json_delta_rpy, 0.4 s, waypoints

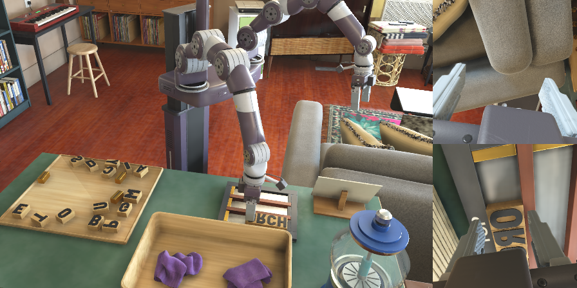R 494 -372 61, 1 0 -100, -51 86 -1, 56. L 569 234 258, 15 0 -99, 0 -100 0, 94. Base. Camera 974 -1157 895, -53 66 -54, 77 64 3

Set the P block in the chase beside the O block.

{"right": {"position": {"x": -65.3, "y": -67.2, "z": 53.1}, "rotation": {"roll": 0.2, "pitch": 0.2, "yaw": 19.4}}, "left": {"position": {"x": -0.8, "y": 0.1, "z": 0.3}}}
